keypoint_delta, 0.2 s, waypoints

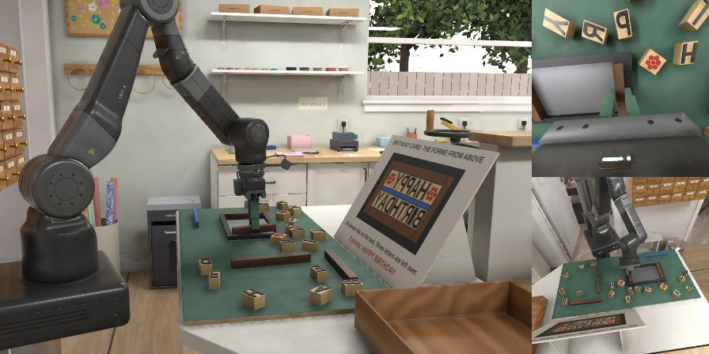R -27 308 1201, 5 100 1, 18 0 -98, 16. Camera 355, 0 16 99, 100 0 0

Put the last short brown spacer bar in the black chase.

R506507499491500491488500505
